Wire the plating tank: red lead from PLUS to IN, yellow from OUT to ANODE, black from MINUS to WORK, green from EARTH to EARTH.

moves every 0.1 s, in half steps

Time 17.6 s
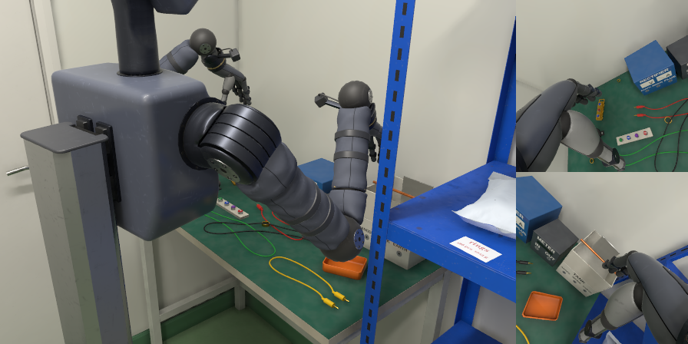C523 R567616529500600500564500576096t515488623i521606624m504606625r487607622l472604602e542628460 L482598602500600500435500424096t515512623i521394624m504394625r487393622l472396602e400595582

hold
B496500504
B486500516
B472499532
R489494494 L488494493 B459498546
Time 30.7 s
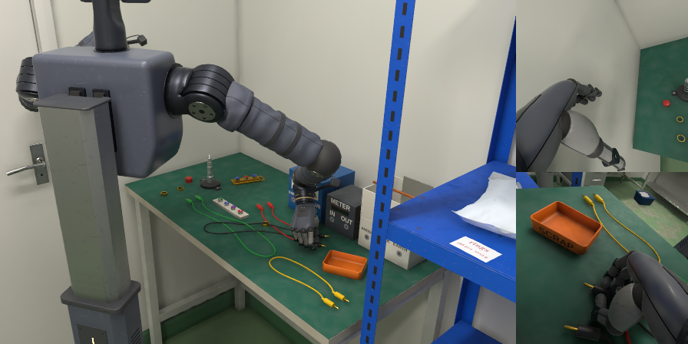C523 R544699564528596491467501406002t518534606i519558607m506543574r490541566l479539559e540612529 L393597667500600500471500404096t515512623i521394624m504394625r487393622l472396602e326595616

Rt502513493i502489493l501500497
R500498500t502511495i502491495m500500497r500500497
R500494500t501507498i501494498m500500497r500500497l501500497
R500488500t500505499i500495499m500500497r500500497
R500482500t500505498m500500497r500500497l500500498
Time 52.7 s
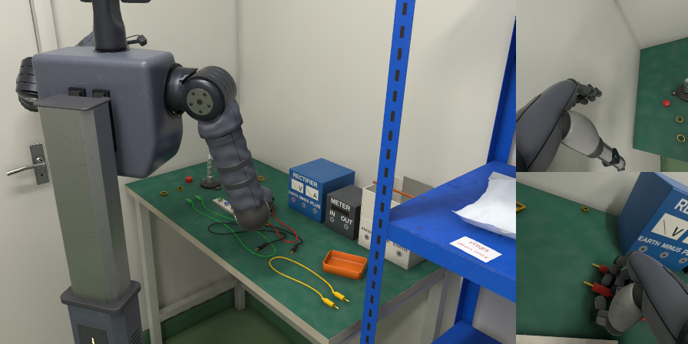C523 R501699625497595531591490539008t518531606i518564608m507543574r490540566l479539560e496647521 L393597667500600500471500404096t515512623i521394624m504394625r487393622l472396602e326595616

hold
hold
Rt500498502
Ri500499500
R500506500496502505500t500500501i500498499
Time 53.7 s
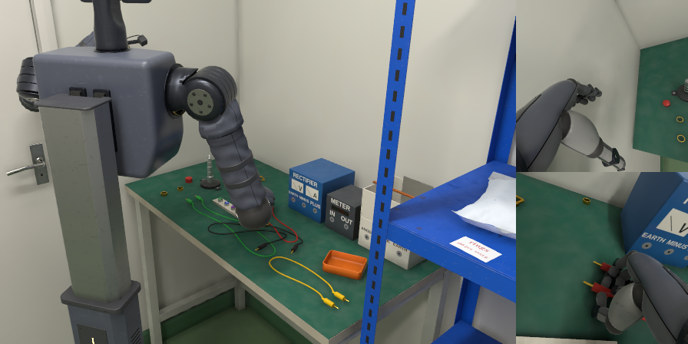C523 R501700625490596527592499539000t518536604i519558606m507543570r490540562l479539556e497646523 L393598667500600500471500404096t515512623i521394624m504394625r487393622l472396602e326595616

R501498498t500503499i501496499m500500497l501501498
R501496498m500500497r500500497l500501498
R500490500m500500497l500500498
R500482500t500506498i500494498m500500497r500501497l500500498
R500462500m500500497l500501498
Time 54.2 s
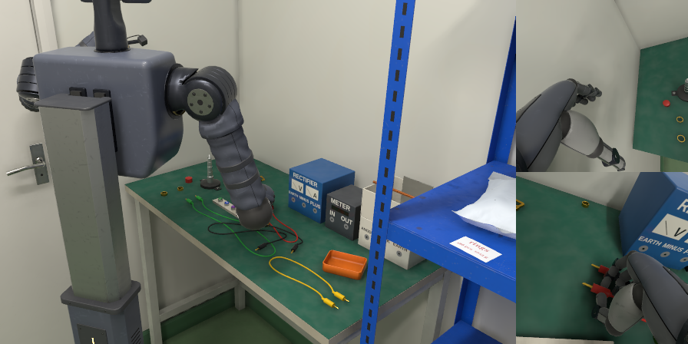C523 R501697625490596527592499539000t518535605i518558607m507543565r490541558l479540553e497646522 L393598667500600500471500404096t515512623i521394624m504394625r487393622l472396602e326595616

R500438500i501494498m500501498
R499420502e518494504
R499414502m500501499r500501499l500501499e520492509
R500430500t501507497i501493497m500501499
R502454501t501509496i501491496r500501499
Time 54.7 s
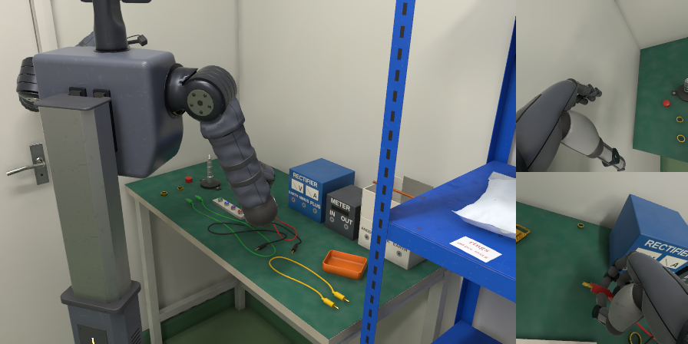C523 R501677625490596527592499539001t517536606i518558607m507545563r490542556l478542551e501645524 L393598667500600500471500404096t515512623i521394624m504394625r487393622l472396602e326595616

R500476500t501507497i501493496r499501499
R500490500t501506497
hold
Ri501494497r500501500
hold
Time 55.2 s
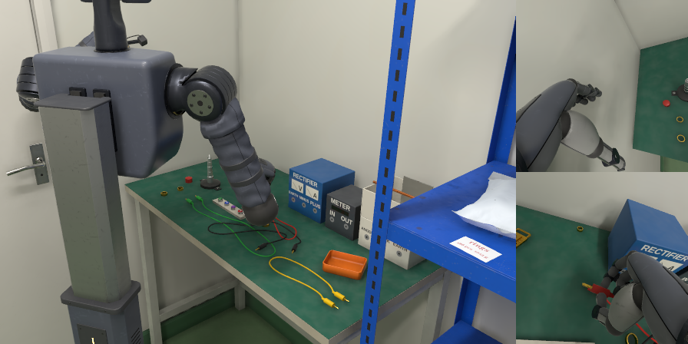C523 R501675625490596527592499539001t518535606i518557607m507545563r490543556l478542551e501645524 L393598667500600500471500404096t515512623i521394624m504394625r487393622l472396602e326595616

R502496494500504500500
R507488486502510501500
R516476472502522501500
R527464454502536501500
R536460443502544501500t501507497i501493496
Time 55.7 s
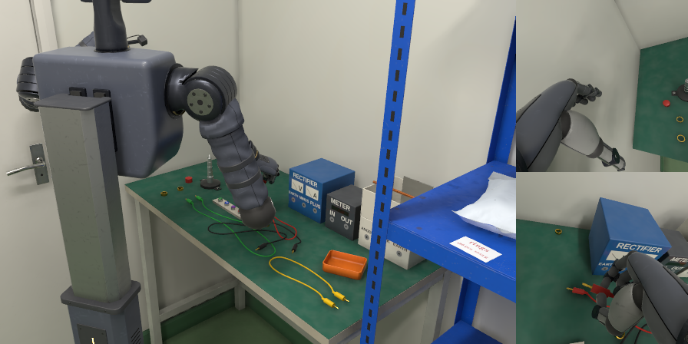C523 R506668617495595530598499519001t518535606i518557607m507545563r490543556l478542551e499646522 L393598667500600500471500404096t515512623i521394624m504394625r487393622l472396602e326595616

R538464435502548501500t502509496i502492495e486506484
R541474432502552501500t502510495i502490494e487506483
R543486428502552501500t501512494i502489494e485506478
R545498427503552499500t501513493i502488493e476508472
R548510426501552498500t502515493i503487492e453512472
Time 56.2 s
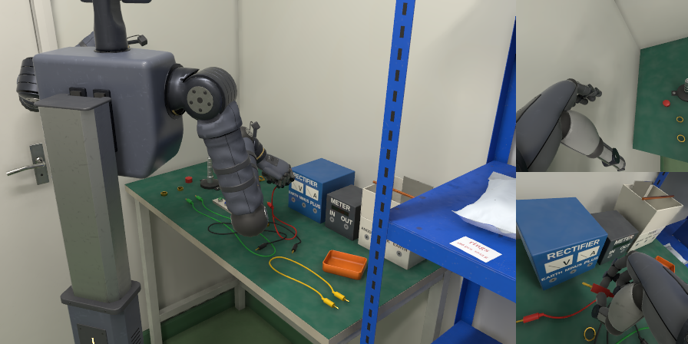C523 R518664598510594532596500471000t518536606i521557607m507545563r490543556l478542551e495647516 L393598667500600500471500404096t515512623i521394624m504394625r487393622l472396602e326595616

R544524431501550498500t502514492
R539542444501550498500i501486491e476504483
R532554465501544498500t501512494i502488493e485504499
R522560487503538499500t501510495i502490494e478506515
R513562500503532499500t500506497i498494496r500500499e473504527
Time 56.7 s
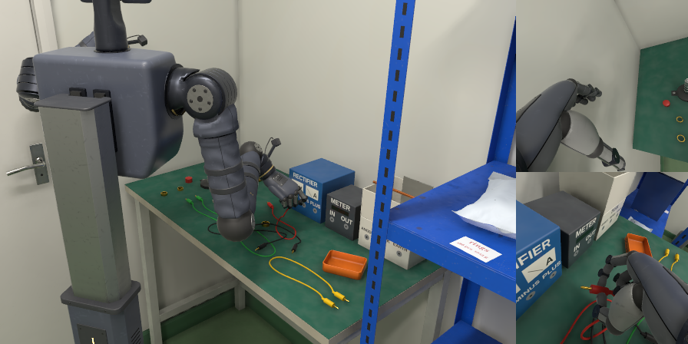C523 R528677588523594527576500435000t517536606i522557607m507545563r490543556l478542551e486649513 L394598667500600500471500404096t515512623i521394624m504394625r487393622l472396602e326595616

R508558507501528498500t502507497i496493496e476502532
R507550509500524500500t502508496i500492495e484502533
R513538511500520500500t502510495i502490495
R513524511500512500500t501506497i501494497
R511510510
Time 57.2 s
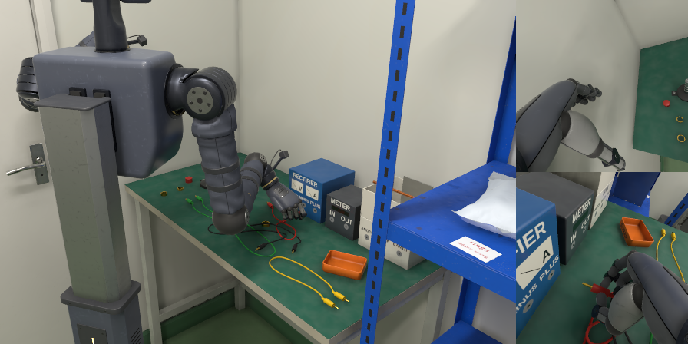C523 R531688591528593522563500422001t518536606i518558607m507545563r490543555l478542551e482650521 L393598667500600500471500404096t515512623i521394624m504394625r487393622l472396602e326595616

R507502505
hold
hold
hold
hold
R505502504
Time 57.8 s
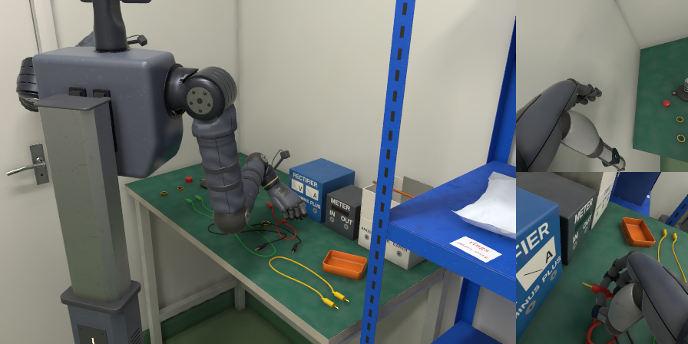C523 R531688591528593522563500422001t518536606i518558607m507545563r490543555l478542551e483649522 L393598667500600500471500404096t515512623i521394624m504394625r487393622l472396602e326595616

R511506510500502500500
R519514518500504500500
R524518521500504500500
R526512522500504500500
R525506520
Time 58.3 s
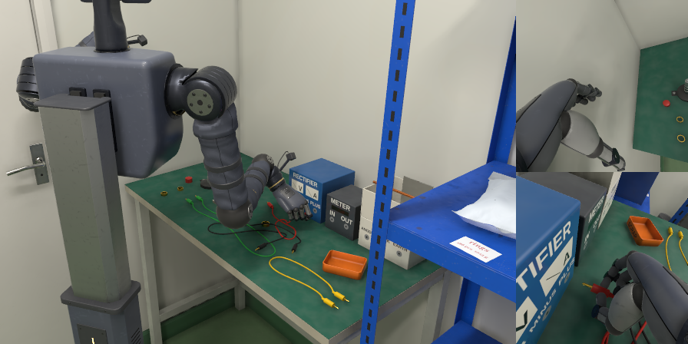C523 R536691596528594521561500421001t518536606i518558607m507545563r490543555l478542551e485648528 L393598667500600500471500404096t515512623i521394624m504394625r487393622l472396602e326595616

R519502513
R510500508
hold
hold
hold
R504500501
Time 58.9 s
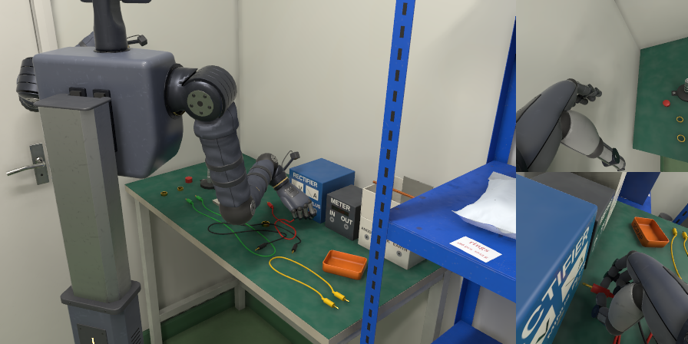C523 R539691598528594521561500420001t518536606i518558607m507545563r490543555l478542551e486648531 L393598667500600500471500404096t515512623i521394624m504394625r487393622l472396602e326595616

R505500504499502502500
R507500505
R508500507
R510500508
R508500507
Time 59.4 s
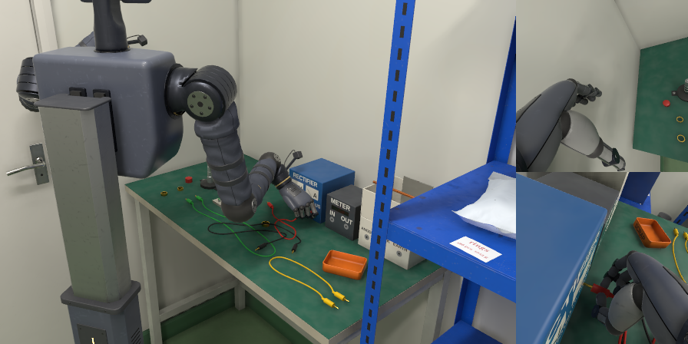C523 R541692599528594521560500420001t518536606i518558607m507545563r490543555l478542551e487647533 L393598667500600500471500404096t515512623i521394624m504394625r487393622l472396602e326595616

R505498504
Rt502507497i502493496
Rt502508496i502491495
Rt502510496i502490494
Rt502513493i502487492r500500501
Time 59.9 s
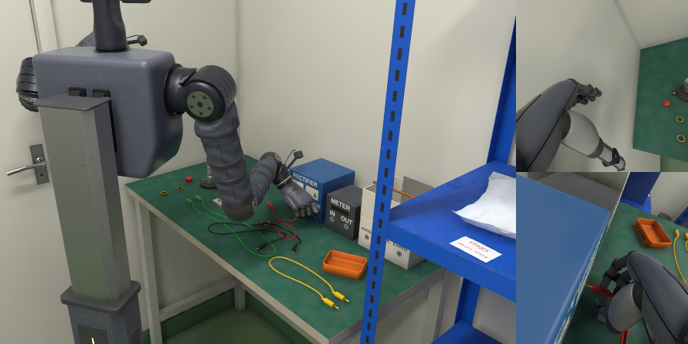C523 R541691600528594521560500420001t518536606i519558607m507545563r490543555l478542551e488647534 L393597667500600500471500404096t515512623i521394624m504394625r487393622l472396602e326595616

R503498503503498499500t503519488i503482487
R505498504503496499500t503521487i504481486
R509496505i504480486
R512496509500504500500
R514496514500512500500t504521487r500500499
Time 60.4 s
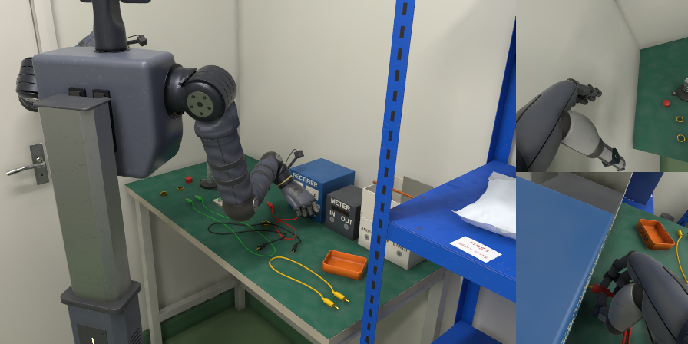C523 R543691601528594521560500420000t517536606i519557607m507545563r490543556l478542551e488647535 L393597667500600500471500404096t515512623i521394624m504394625r487393622l472396602e326595616

R516498514501518498500
R520498516501520498500
R522498516500518500500
R520498516501512498500
R521498514501508498500t506521487
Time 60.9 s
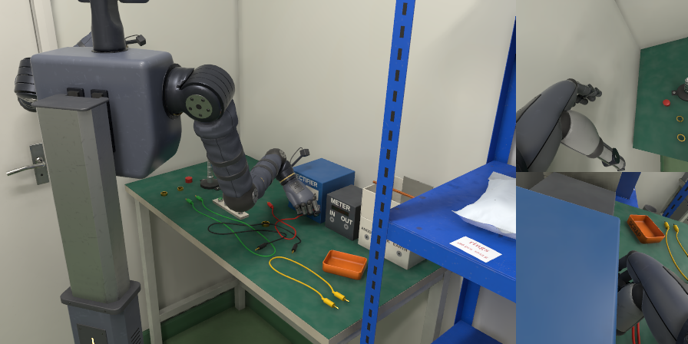C523 R544691602531594516547499412000t514537605i519558607m507545563r490543556l478542551e488644543 L393597667500600500471500404096t515512623i521394624m504394625r487393622l472396602e326595616

hold
hold
hold
hold
R522498516503508499500
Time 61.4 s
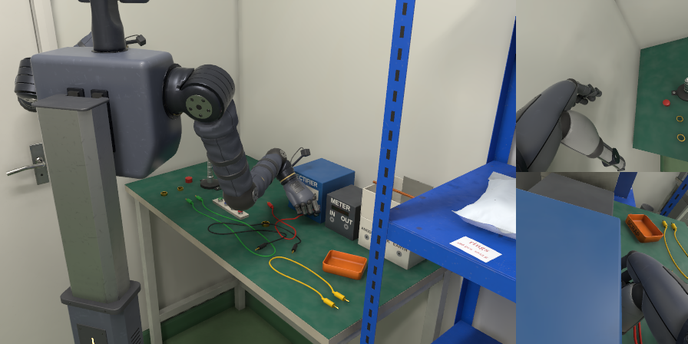C523 R545691602532594515545499411000t513537605i519558607m507545563r490543556l478542551e488644544 L393597667500600500471500404096t515512623i521394624m504394625r487393622l472396602e326595616

R525498520500514500500
R525498520500510500500
hold
hold
hold
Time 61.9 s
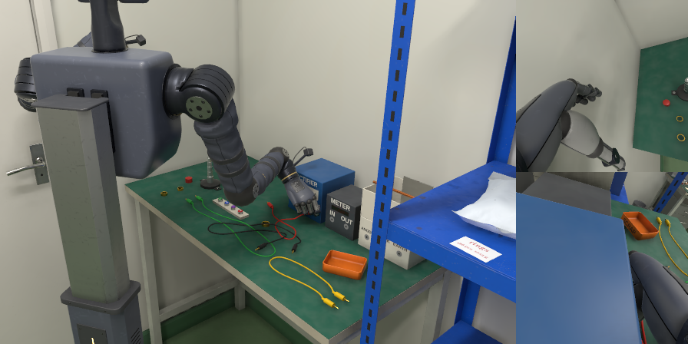C523 R545691603532594513539499408000t510538604i519558607m507545563r490543556l478542551e489642547 L393597666500600500471500404096t515512623i521394624m504394625r487393622l472396602e326595616

R524498517501504498500
R527498520501508498500
hold
hold
hold
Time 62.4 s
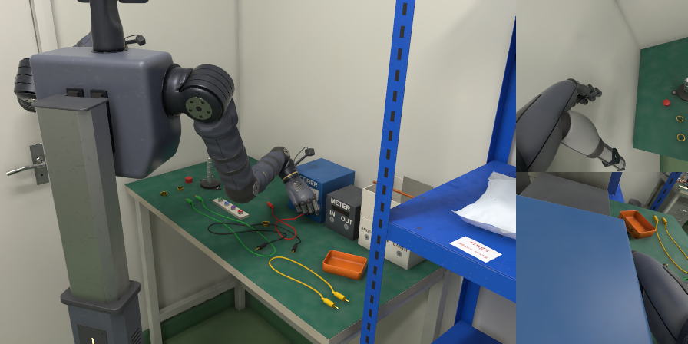C523 R546691603533594511535499406000t509539604i519558607m507545563r490543556l478542551e489641549 L392597666500600500471500404096t515512623i521394624m504394625r487393622l472396602e326595616

R517498512503488499500
R511498506503478499500
R504498501500474500500e506514460
R499498497500474500500
R496498494502470501500
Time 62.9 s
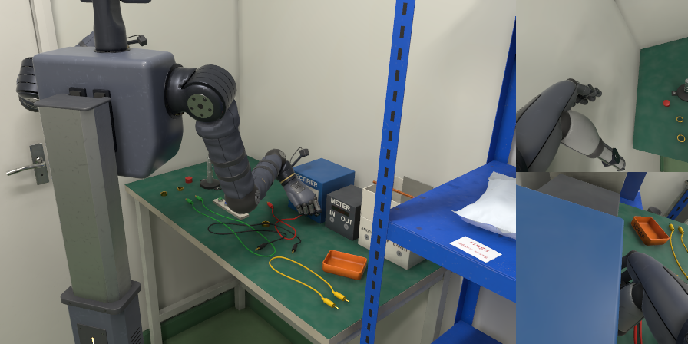C523 R545691603530593519553500415000t513538605i519558608m507545563r490543556l478542551e489645541 L393598667500600500471500404096t515512623i521394624m504394625r487393622l472396602e326595616

R494498494500470500500
R492498493500480500500
R492500493t505518488i504481487
R495500496t504520486i504480485
R496498499
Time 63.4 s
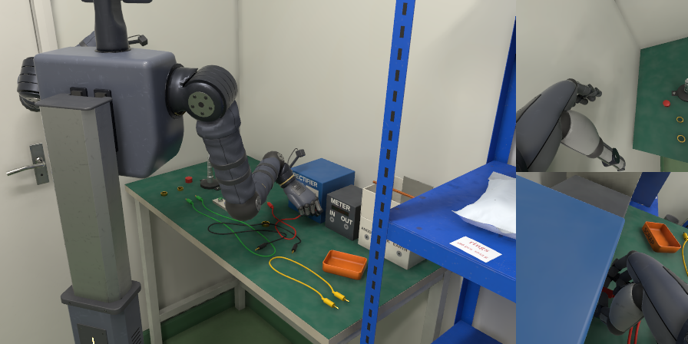C523 R545691602528593523563500422000t515537605i519558608m507545563r490543556l478542551e490646534 L394598667500600500471500404096t515512623i521394624m504394625r487393622l472396602e326595616

R497498497
R496498499
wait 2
Rt502511494i502488494
Rt501500500i500499500
Rt500498500i499501500
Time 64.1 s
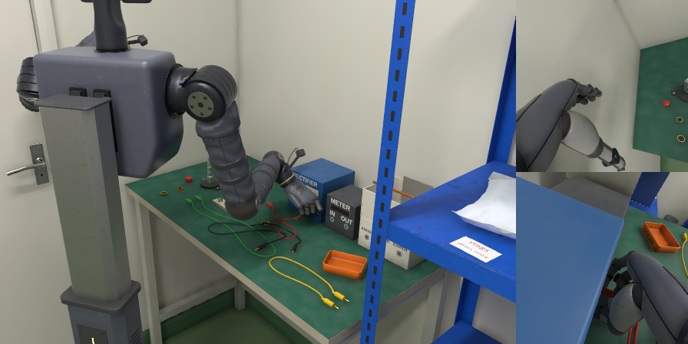C523 R544691602528593523563500422001t515536606i519559609m507545563r490543556l478542551e490646535 L394598667500600500471500404096t515512623i521394624m504394625r487393622l472396602e326595616

Rt500497500i499502499
Rt500497500i500503499
Rt500495500i499506499m500499503r500499502l500499501
Rt501496501m500499506r500498506l501498505
Rt502497500r500498506l500499503
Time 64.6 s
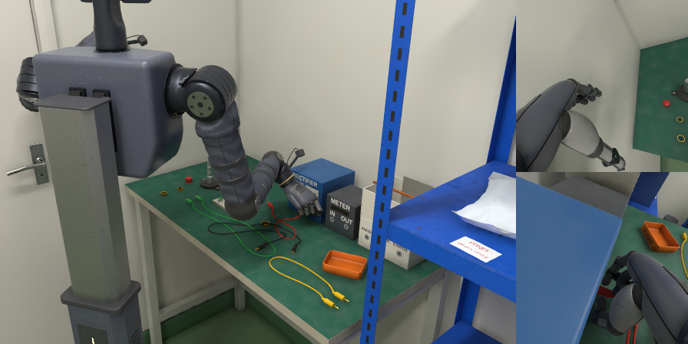C523 R544691602528593523563500422010t516530606i517565608m507544567r490541560l478540554e489646534 L393598667500600500471500404096t515512623i521394624m504394625r487393622l472396602e326595616

Rt502499500i500501500m500500506r500497504l501498504
Ri500499500m500500506r500500504l501498503
R501496498i500499500
R499490497r500501503l500500502
R495474496
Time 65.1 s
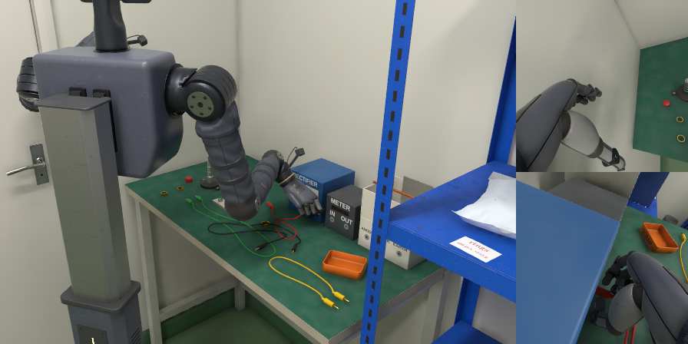C523 R544689602528593523563500422010t517529606i517565608m507544573r490540565l479539558e489646534 L393598667500600500471500404096t515512623i521394624m504394625r487393622l472396602e326595616

R492456493l500500501
R481438482l500500501
R462422469m500500501e496506475
R450416463e491506473
R450418461e451510489
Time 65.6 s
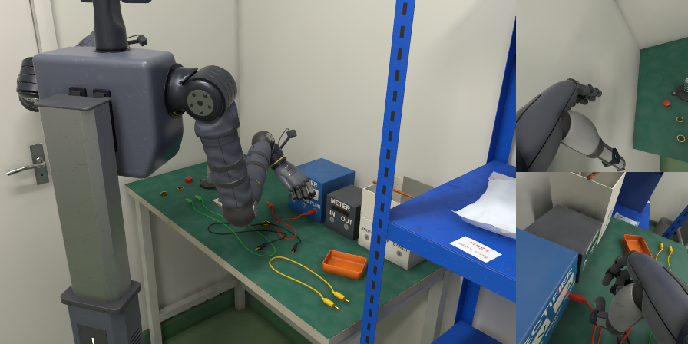C523 R535669595528593523563500423010t517529606i517565608m507544574r490540566l478539559e488648529 L393597667500600500471500404096t515512623i521394624m504394625r487393622l472396602e326595616

R459434466e424510505
R470456477e435504510
R483476488e461500507
R496490494e483500505
hold
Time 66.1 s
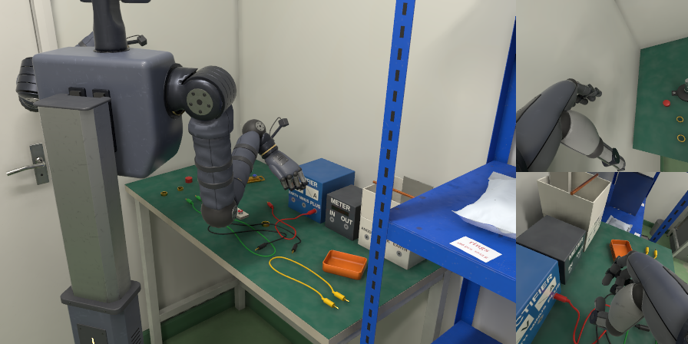C523 R529661590528593523563500422010t517529606i517565608m507544574r490540566l478539559e474649530 L393598667500600500471500404096t515512623i521394624m504394625r487393622l472396602e326595616

hold
hold
R495502509498492499500
R489504517498484499500
R485508529498470499500
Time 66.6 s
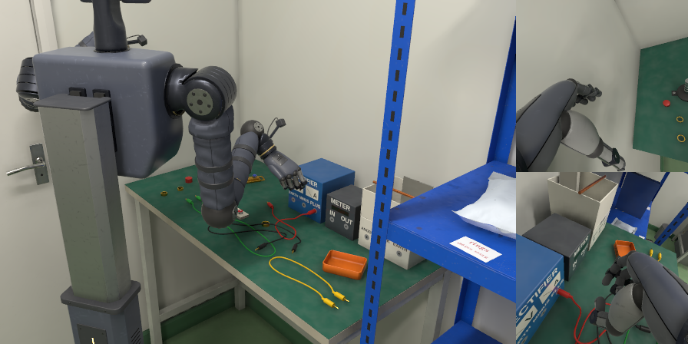C523 R528661593526593524570499428010t517529606i517565608m507544574r490540566l478539559e475649529 L393598667500600500471500404096t515512623i521394624m504394625r487393622l472396602e326595616

R481512540496458499500
R477518545494452498500
R474524548494448498500
R477530547496448499500e525502471
R478536543496448499500e548498466
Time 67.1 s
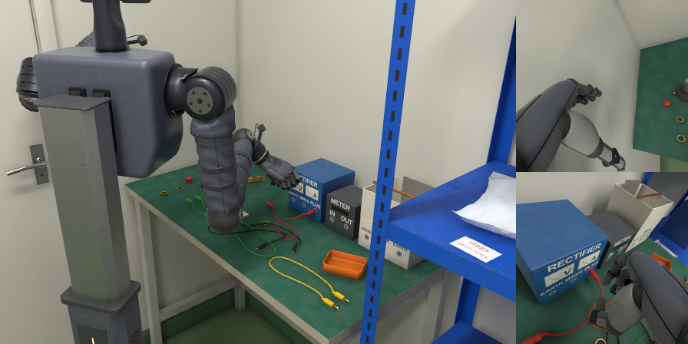C523 R521668606515594529595495468010t517529606i517565608m507544574r490540566l478539559e478650524 L393598667500600500471500404096t515512623i521394624m504394625r487393622l472396602e326595616

R479542539497448497500e569494463
R483544536499448497500e568490465
R485546535499446497500e553490470
R483546534497446497500e543490475
R482546532499450497500e539490480
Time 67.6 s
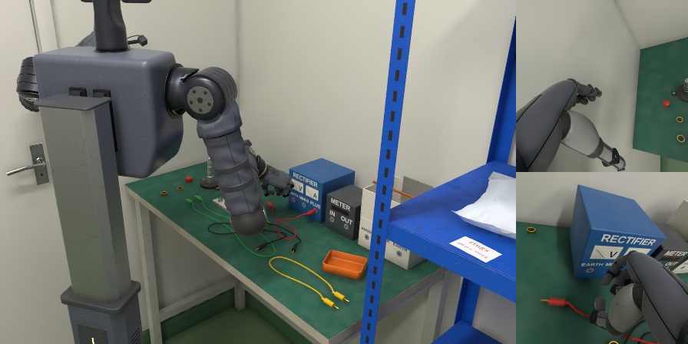C523 R516680616503595531598491518010t517529606i517565608m507544574r490540566l478539559e494648516 L394598667500600500471500404096t515512623i521394624m504394625r487393622l472396602e326595616

R485542531499454496500e537488486
R490530522501466498500
R495518513501478498500
R500508506
R499502502
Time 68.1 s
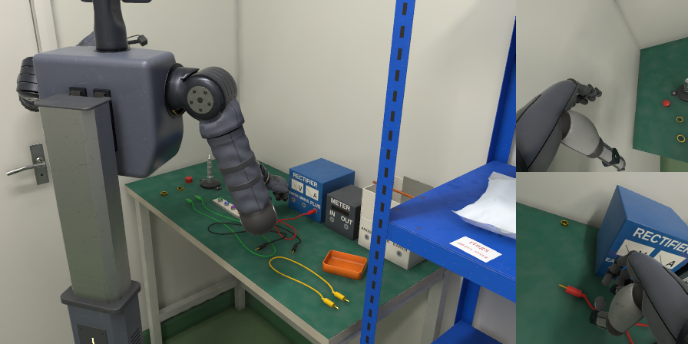C523 R514687620498595531591489540010t517529606i517565608m507544574r490540566l478539559e500645514 L394598667500600500471500404096t515512623i521394624m504394625r487393622l472396602e326595616

hold
hold
R497504509
R495512519
R490524533499498502500
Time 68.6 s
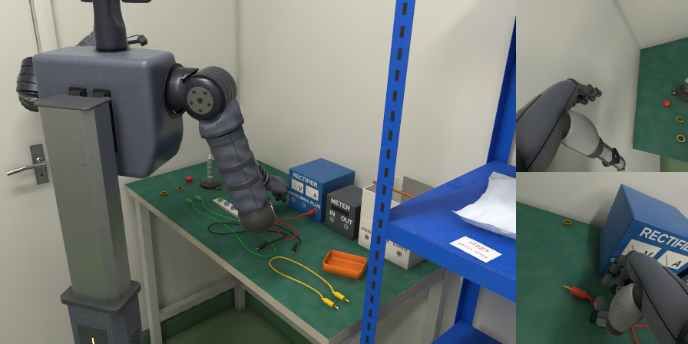C523 R513689623498595531591489540010t517529606i517565608m507544574r490540566l478539559e499646516 L394597667500600500471500404096t515512623i521394624m504394625r487393622l472396602e326595616

R484532543
R488534534502500501500
R493534519
R497530508
R499524502500500500500
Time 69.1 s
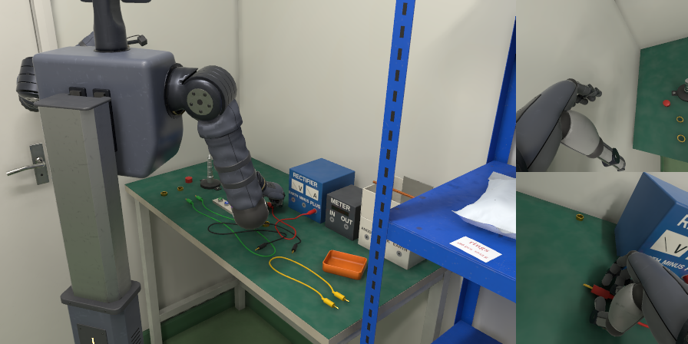C523 R510698630497595531591490540010t517529606i517565608m507544574r490540566l478539559e495647524 L393598667500600500471500404096t515512623i521394624m504394625r487393622l472396602e326595616

R501518498
R500510500
Rt500500501
hold
hold
R503506499495500509500t500500501i500499500
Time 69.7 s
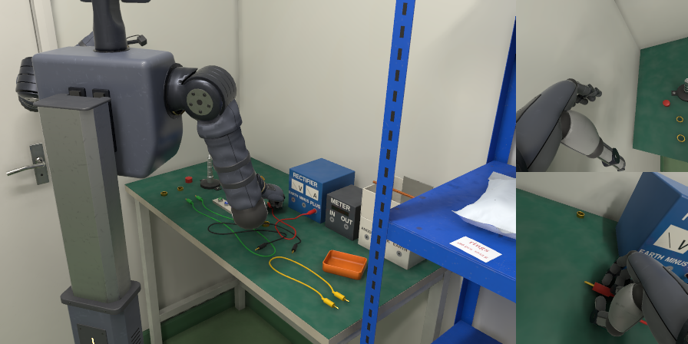C523 R510699630497595531591490540010t517530605i517565608m507544574r490540566l478539559e494647524 L393597667500600500471500404096t515512623i521394624m504394625r487393622l472396602e326595616

R503504499492500516500t501504499i501495498m500500498r500500499l501501499
R502504501495500513500t501509497i502491496m500500497r500500497l501501498
R502502501t501514495i502487494m500500497l501500497
Rt501512495i502489495m500500497r500500497l500500497
Rt501509497i502492497m500500497r500500497
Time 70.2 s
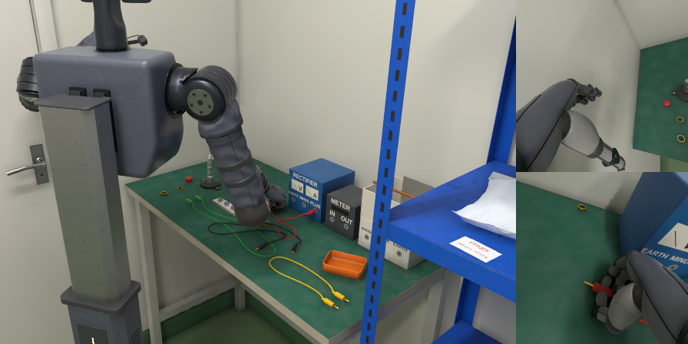C523 R510700629489595528592499540000t518536604i519559605m507544571r490540563l479539556e496646525 L393598667500600500471500404096t515512623i521394624m504394625r487393622l472396602e326595616

R501496498i502491496m500500497r500500497l500501498e508498501
R500492500t500509495i501490495m500500497r500500497l501501498
R500486500t501510495i501489495m500500497l501501498
R500478500m500500497r500501497l500501498
R500454500
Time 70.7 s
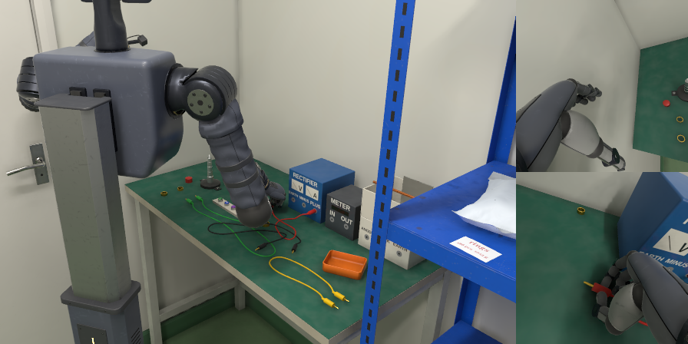C523 R510697629489595528592499540000t518537605i519559607m507544566r490541558l479541553e497646524 L394598667500600500471500404096t515512623i521394624m504394625r487393622l472396602e326595616

R500428500i502489494m500500497l500501498
R500416500m500501498r499501499l500501499
R500418500t501511494i502488494e517494511
R502438501498500499500t502513493i503487493r500501499e516494510
R500464500r500501499e507496509
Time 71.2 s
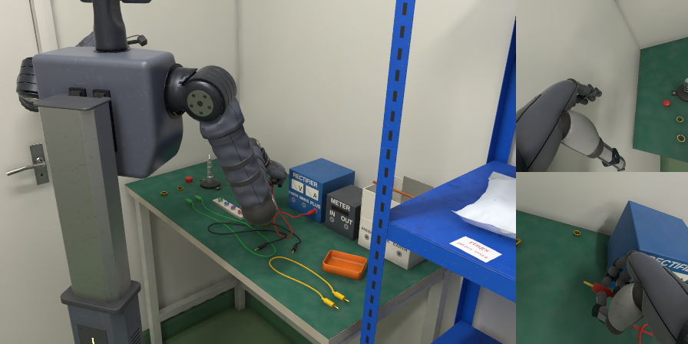C523 R510677629489595528591499540000t518537605i518558607m507545563r490542557l478542551e501645526 L393598667500600500471500404096t515512623i521394624m504394625r487393622l472396602e326595616

R500484500t501513493
R500494500
hold
hold
R502494488500506500500
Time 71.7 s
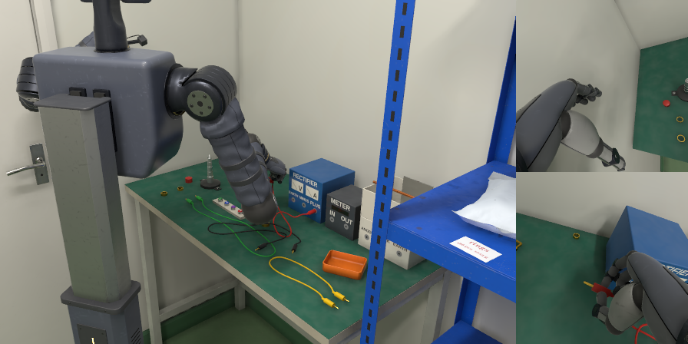C523 R510675629489596527591499540000t518537605i518558607m507545563r490543556l478542551e501645526 L393598667500600500471500404096t515512623i521394624m504394625r487393622l472396602e326595616

R506486472502514501500
R508476450502526501500
R513468428502536501500
R520464414502542501500
R525466407502546501500e483506458
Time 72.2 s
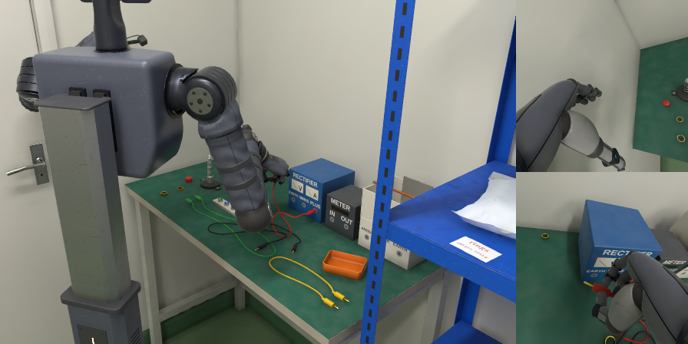C523 R514667614496595531599499515000t518537605i518558607m507545563r490543556l478542551e496647518 L393598667500600500471500404096t515512623i521394624m504394625r487393622l472396602e326595616

R531474407502548501500
R541482409500548500500
R547494411500548500500
R550502414501548498500
R553510417501546498500e488498462
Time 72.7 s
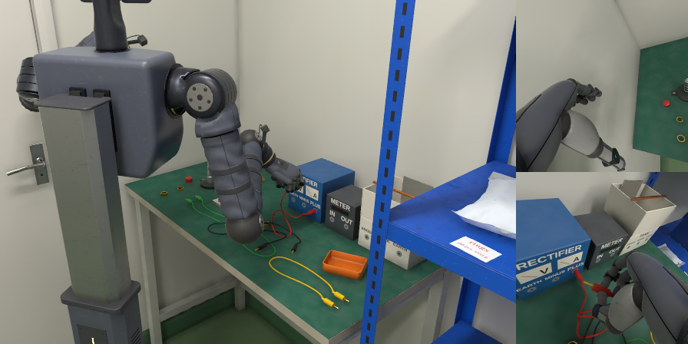C523 R526664589510594532595500470000t518537605i518558607m507545563r490543556l478542551e491648506 L393598667500600500471500404096t515512623i521394624m504394625r487393622l472396602e326595616

R554518422500544500500e491496465
R552530434503542499500e484500475
R544544448501540498500e479504488
R530554470501536498500e478506507
R519558490501530498500e481506519
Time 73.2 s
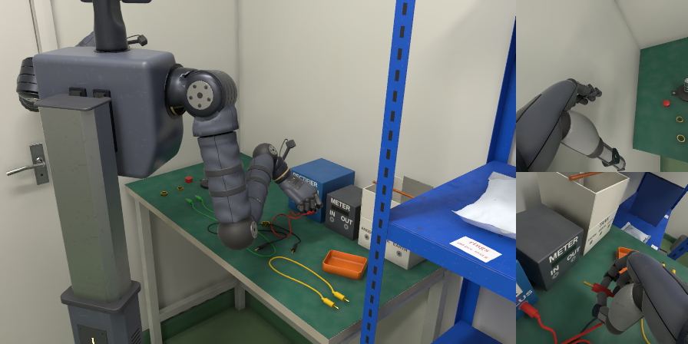C523 R539673573522594527577500436000t518537605i518558607m507545563r490543556l478542551e487648501 L394597667500600500471500404096t515512623i521394624m504394625r487393622l472396602e326595616

R510560502500524500500
R508556507500520500500
R511546510501518498500
R515532512501512498500
R511518510500506500500
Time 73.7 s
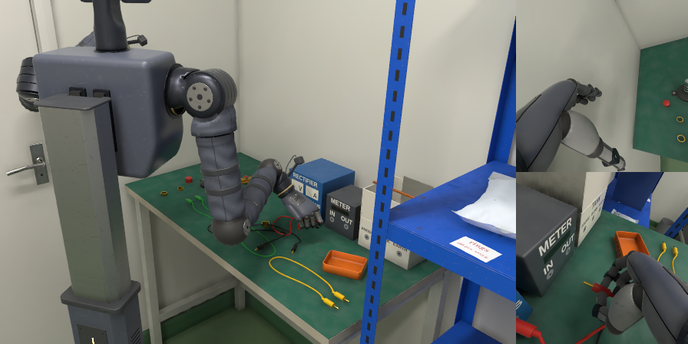C523 R542687575528593523564500423000t518537605i518558607m507545563r490543556l478542551e483649509 L393598667500600500471500404096t515512623i521394624m504394625r487393622l472396602e326595616

R508506507
R505500504
hold
hold
hold
R505502504
